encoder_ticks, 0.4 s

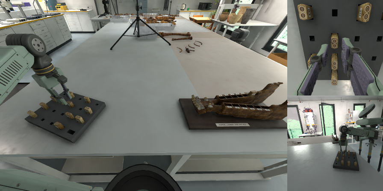R joints -89 106 77 85 75 104 111, 613 381 88, 0 0 -100, -93 36 0, 26. Torso joints 617. Base. Head -1 43. Camera 239 -1 451, 73 -1 -68, -1 -100 0
1034,3252,2926,3016,2901,3228,3317,26,617,0,0,2048,2042,2537

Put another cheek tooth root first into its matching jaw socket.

1031,3238,2937,3033,2912,3213,3308,26,617,0,0,2048,2042,2537
